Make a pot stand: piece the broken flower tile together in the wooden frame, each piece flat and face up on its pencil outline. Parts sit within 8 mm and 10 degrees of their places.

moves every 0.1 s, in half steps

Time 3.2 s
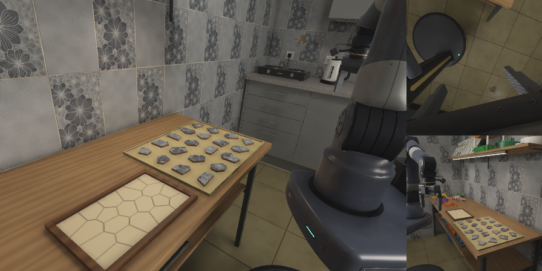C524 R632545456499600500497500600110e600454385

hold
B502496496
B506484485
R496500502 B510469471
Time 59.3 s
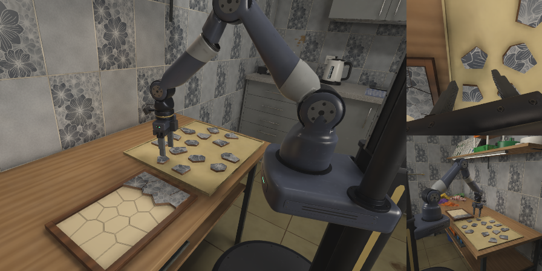C524 R471608443509600497526500596066e515483426

R550498589501498502500
R549498588501498502500
R549500588502498504500
R549500588
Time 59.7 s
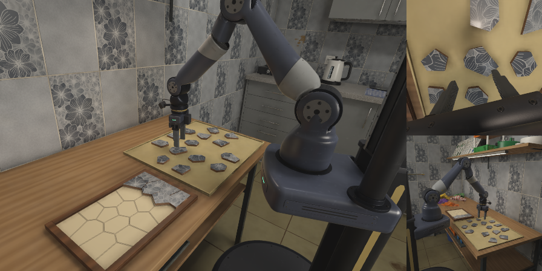C524 R482608462506600498525501597066e522482437

R549498588501498502500
R549498588502498504500
R549500588
R549502588
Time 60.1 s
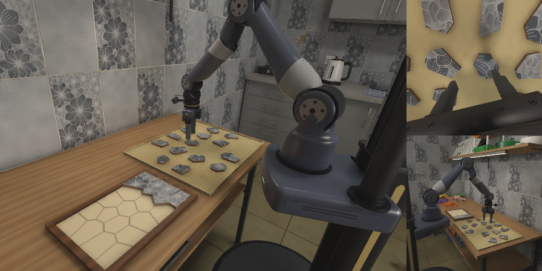C524 R493609483504600498524501597066e529482448

R549506588501498502500
R549508588502498504500
R547516582502498504500
R541524576
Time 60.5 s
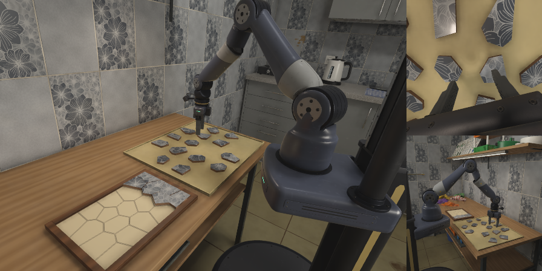C524 R503612502502600498523501597066e535486459

R533532557503498501500
R520534535503498503500
R508526514
R502510504
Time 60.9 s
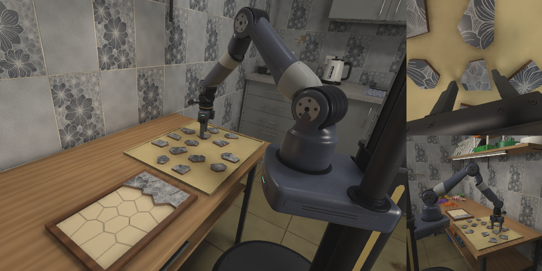C524 R507618509500600499522501598066e537492465

R500500500
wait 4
R501498497
hold
R499500498
R499500498
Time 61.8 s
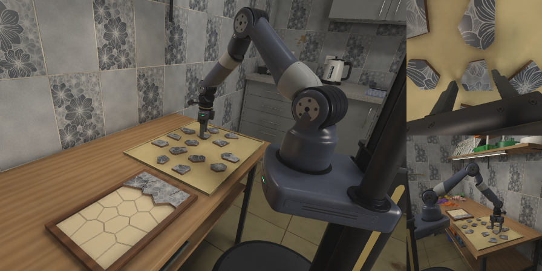C524 R507618508500600500522500598066e537493465

hold
hold
R502506499
R502514499498498501500
R502512499
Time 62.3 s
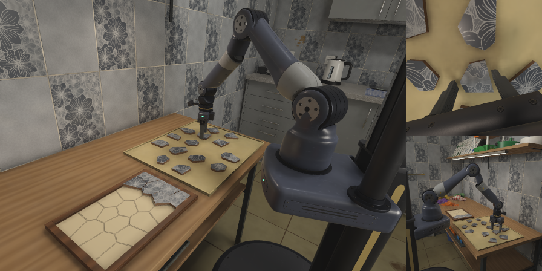C524 R507620508500600499521501598066e536494466

R502504499500500500500
hold
hold
R499498498500500500485
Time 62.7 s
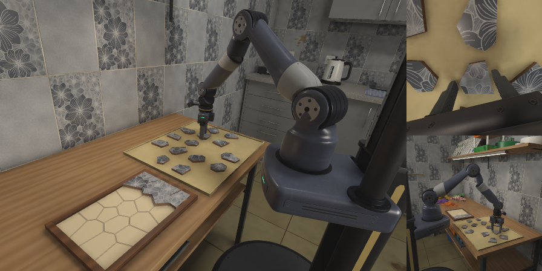C524 R507620508500600499521501598066e536494466

hold
hold
hold
R502496499
R500486496500504500494
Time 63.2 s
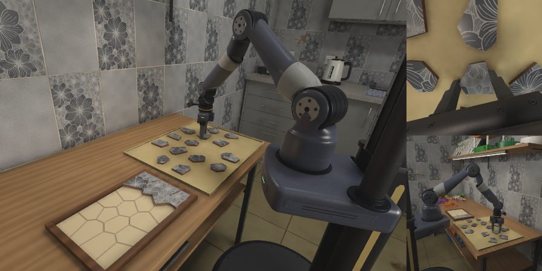C524 R507620508500600499521501598056e536494466

R499472487500512500500
R494462468500522500500
R488458446501532502500
R483464424500536500500
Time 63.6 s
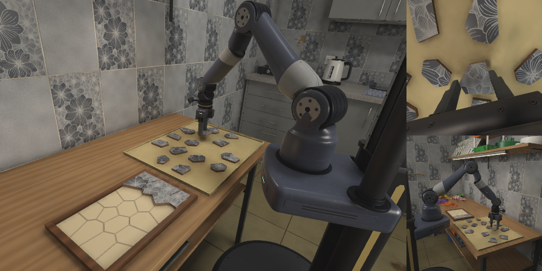C524 R505613502500600499536501593056e537487460

R481474412500536500500
R480484408500536500500
R479490406500536500500
R478496404498536501500
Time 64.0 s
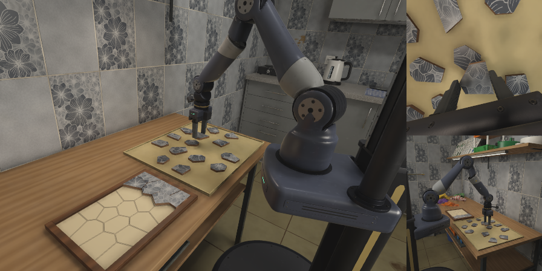C524 R501609482500600500560500580056e533479449

R481498405498536501500
R481498405500536500500
R479498406500536500500
R479498406498536501500
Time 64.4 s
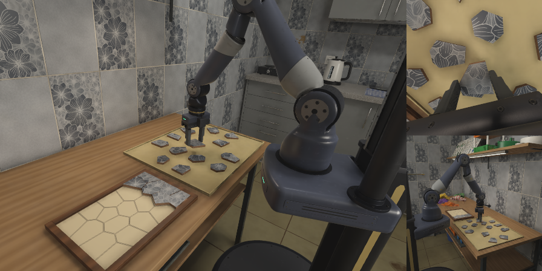C524 R496609462501600500580499560056e529476438

R478500404498536501500
R479500402498538501500
R478498404500538500500
R480498408500536500500
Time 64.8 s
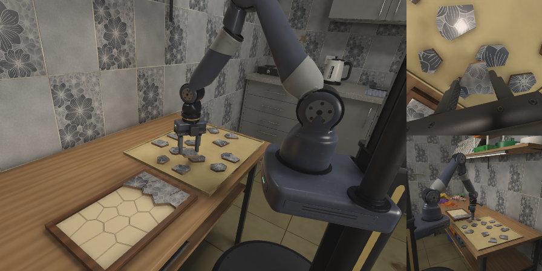C524 R491609441501600500593499536056e525474426

R479500406498536501500
R481500405498536501500
R479498406498536501500
R479498406498536501500
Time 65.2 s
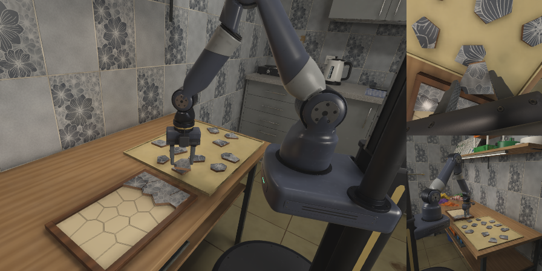C524 R486609420501600500600499510056e522473413

R480500408500536500500
R479500406500538500500
R479500406498538501500
R479502406498536501500
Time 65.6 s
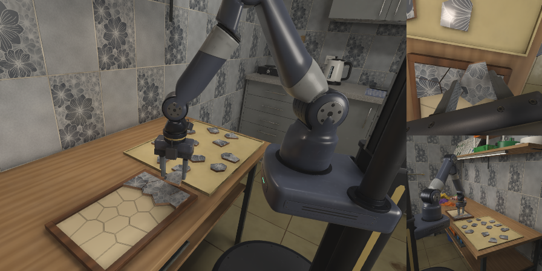C524 R482609400501600500598499482056e519475401

R482504407498536501500
R481510410500538500500
R482514418500536500500
R488520440498534501500
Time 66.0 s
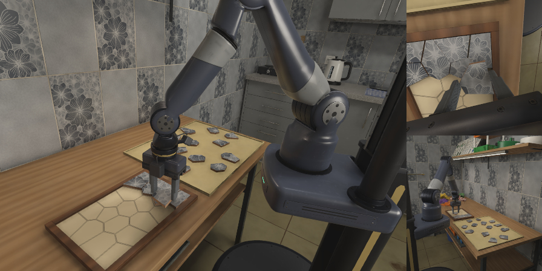C524 R477612380501600501590499456056e517479389

R494520468498530501500
R496512486498518501500
hold
hold
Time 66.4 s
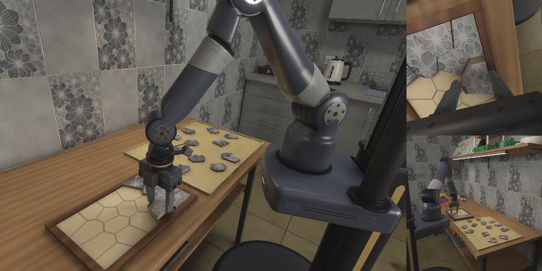C524 R476615376501600500583499444056e515481386

R503498503
hold
R503504503
R504510505
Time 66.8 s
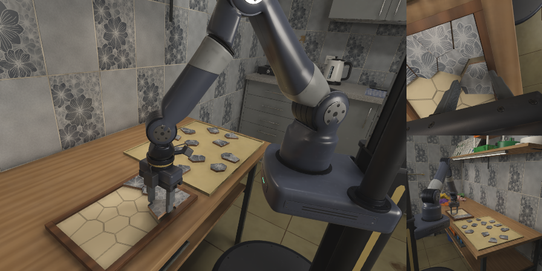C524 R476615376501600499583499444056e515481386

R504514505
R503514503
R503510501
R505504502
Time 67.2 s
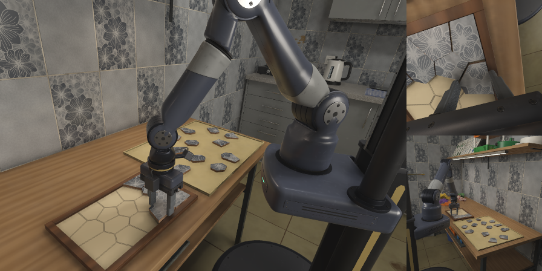C524 R477618376501600500583499444056e513483386

hold
hold
hold
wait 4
R503498503500500500510
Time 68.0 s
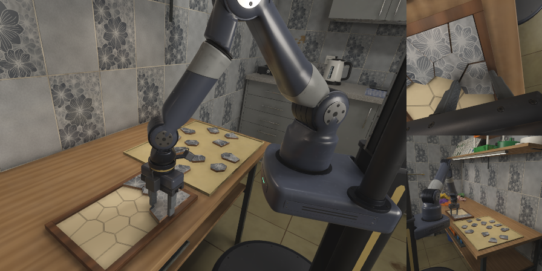C524 R477618376501600500583499444056e513483386

R503498503500500500507
R501498502
hold
R502492504500498500500
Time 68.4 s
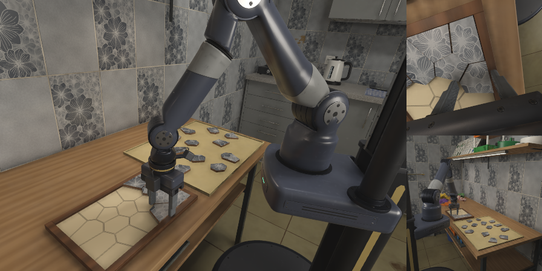C524 R477618376501600500583499444063e513483386

R504480509500494500500
R509468524500484500500
R517464547500472500500
R521468565501464502510
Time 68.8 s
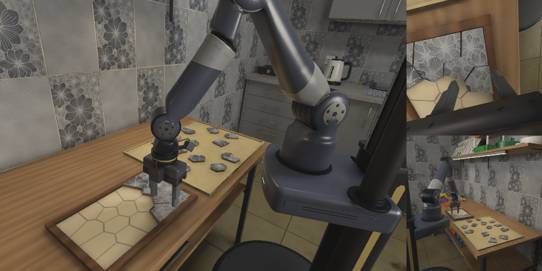C524 R478614380501600500587499452063e517478390

R524476572500462500500
R526484576500460500500
R525490579500460500500
R525494579502462499500
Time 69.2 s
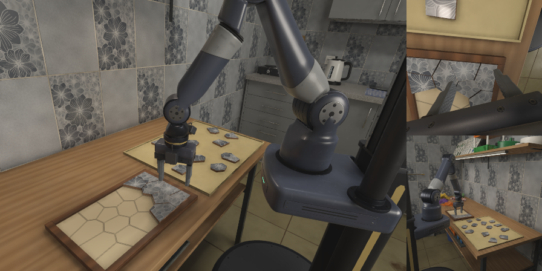C524 R483609396500600499598499479073e521474400

R526498576502462499500
R527498578500462500500
R525498579500462500500
R525498579500462500500
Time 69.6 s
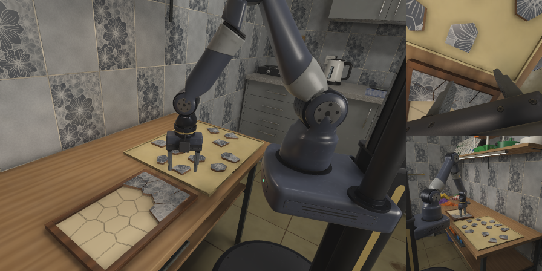C524 R489608414500600499599500511073e523472410

R527500578502462499500
R527502578502460499500
R524504577500462500500
R524506577500462500500
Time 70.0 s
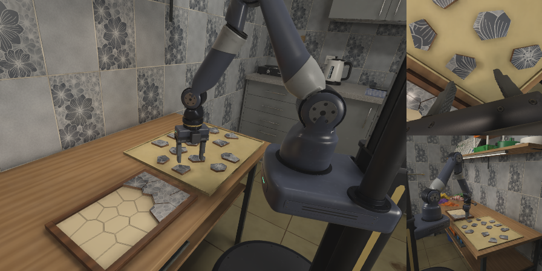C524 R494609429501600499594500535073e525472421

R524508577500460500500
R525514574502460499500
R524524572502462499500
R520530557500464500500
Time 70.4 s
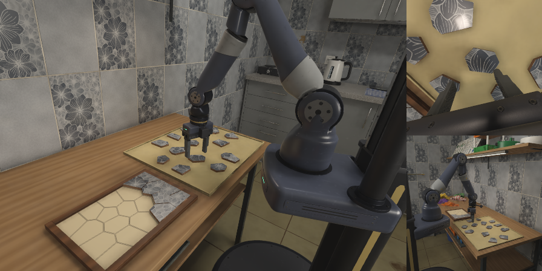C524 R500613447501600499577500564073e527475432

R512532536501466502500
R506526517503476501500
R503512505502490499500
R500502500500498500500
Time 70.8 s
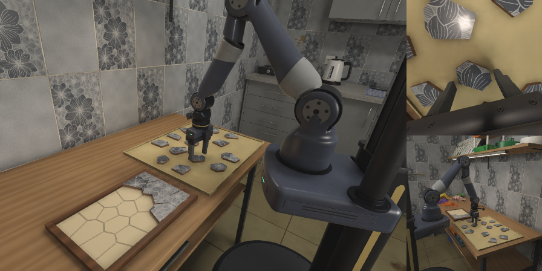C524 R501618452501600500565500576073e525479437

hold
hold
R502506499
R500514500
R500512500
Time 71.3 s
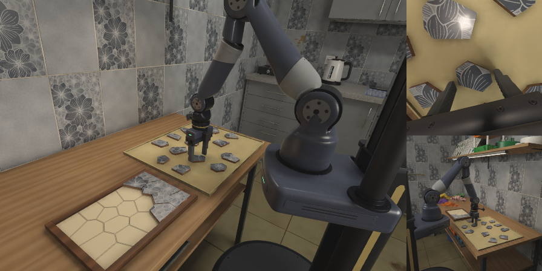C524 R501619452500600499565500576073e524480438

hold
hold
R500498500500500500485
hold
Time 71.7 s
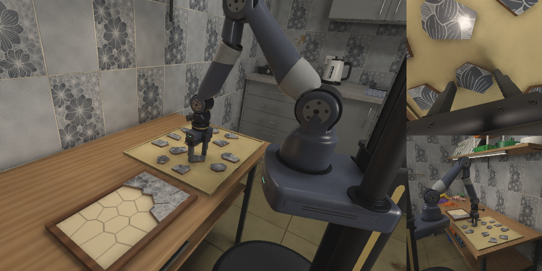C524 R501620452500600499565500576069e523481438

hold
hold
R502496499500502500500
R500486496500506500494
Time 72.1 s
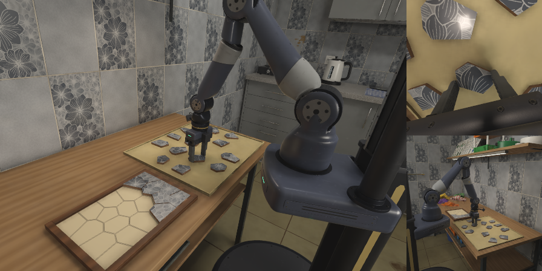C524 R501620452501600499565500576062e524481438

R495472489500512500500
R487462471500522500500
R475460450500532500500
R465468434500538500500
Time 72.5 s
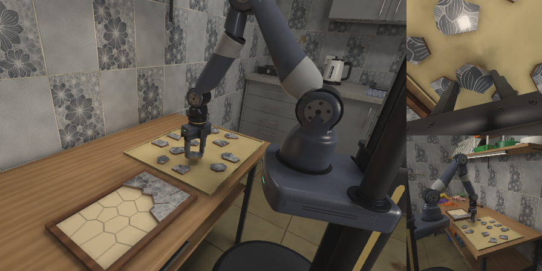C524 R497612445501600500579500562062e526475431

R461476425500538500500
R459484420500538500500
R457490421498538501500
R457494421498540501500
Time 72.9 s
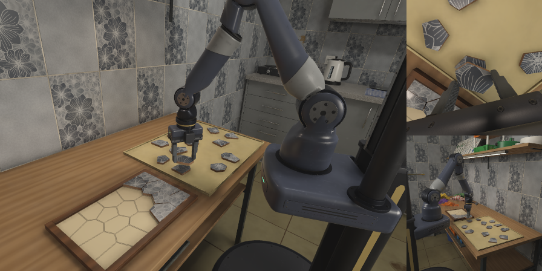C524 R487609427501600500593499537062e523474419

R457496421498540501500
R459498420500538500500
R459500420501538502500
R456500419499538503500
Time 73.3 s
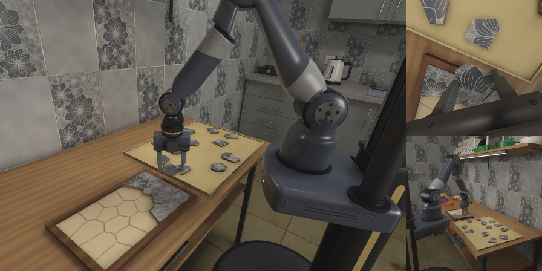C524 R478609410501600501600499508062e519475408

R458500423498538501500
R457502421500540500500
R460504422500538500500
R460510422498540501500
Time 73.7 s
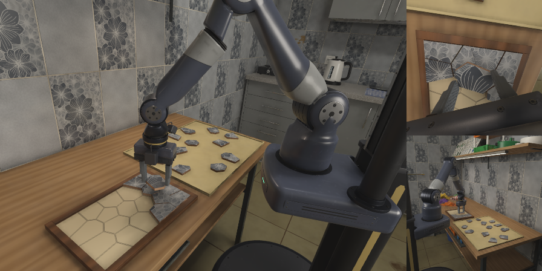C524 R470610395501600501599499483062e515480398

R460514428498538501500
R471518447500536500500
R484520470501530502500
R494514487499518503500
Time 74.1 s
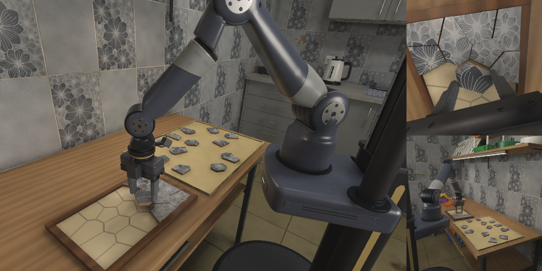C524 R463614383501600501591499458062e510485391

hold
hold
hold
R503504501
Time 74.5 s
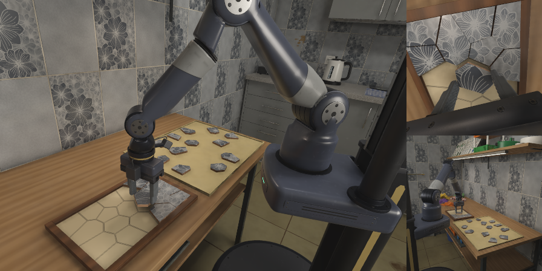C524 R463615382501600500589500455062e510486390

R503510501
R503514501
R503512501
R503508503
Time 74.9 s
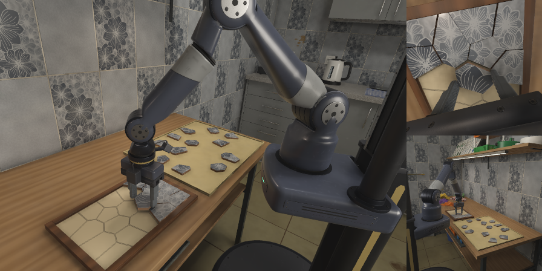C524 R463618382501600500589499455062e509488390

R506504504
hold
hold
hold
R501498502500500500510
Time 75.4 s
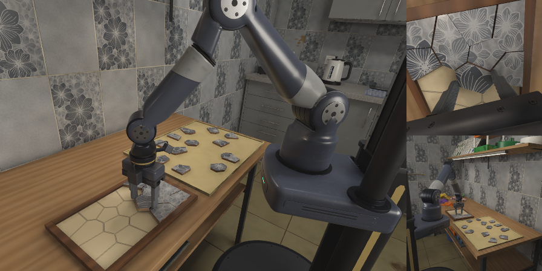C524 R463618383501600500589499455062e508488390

R501498502500500500507
hold
hold
R503490503500496500500
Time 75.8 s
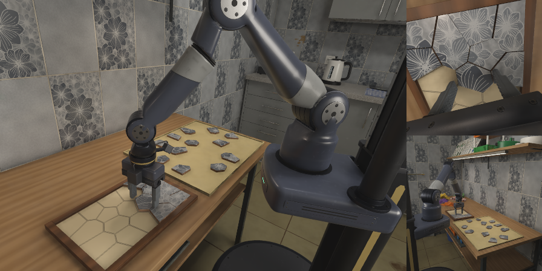C524 R463618383501600500589499455069e508488390

R504478509500492500500
R505468526500486500500
R509464549500476500500
R514468573500470500497
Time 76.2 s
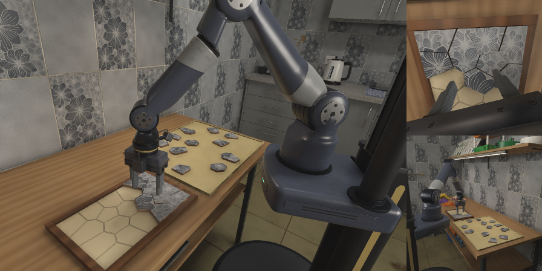C524 R465612390501600500595499469069e511483394

R518476593500470500500
R520484605500470500500
R520488612500468500500
R520494612500468500500
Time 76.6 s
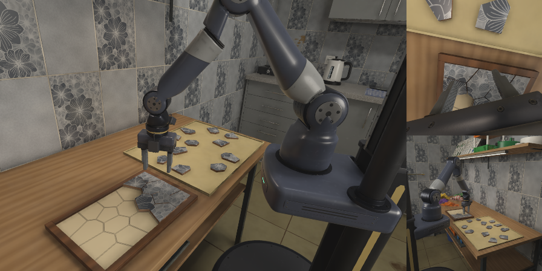C524 R468608413500600499600500492066e515479407

R520498612502468499500
R521498609502468499500
R521498609500468500500
R520498612500468500500
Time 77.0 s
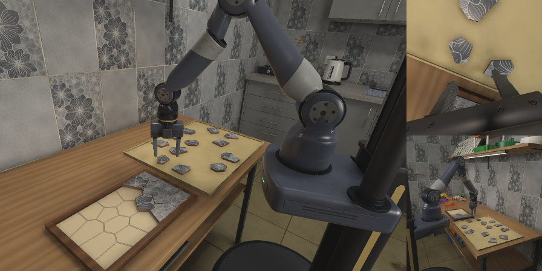C524 R473608437500600499599500516066e517479421

R520500610502470499500
R520500610502470499500
R520500612500468500500
R519498608500468500500
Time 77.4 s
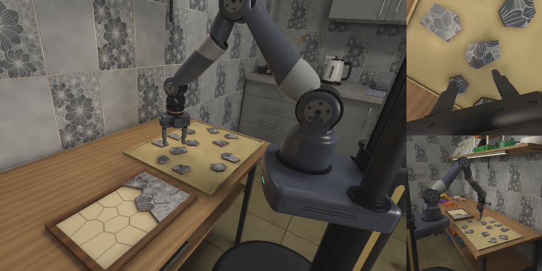C524 R477608461500600499592500538066e520481434

R520498610502468499500
R521498609502468499500
R521498607500470500500
R520500610500468500500
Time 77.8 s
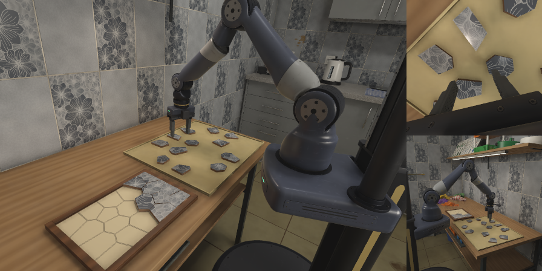C524 R481608484501600499581500559066e524486447

R520500610501468502500
R521504607503470501500
R520508605502470499500
R517516600500468500500
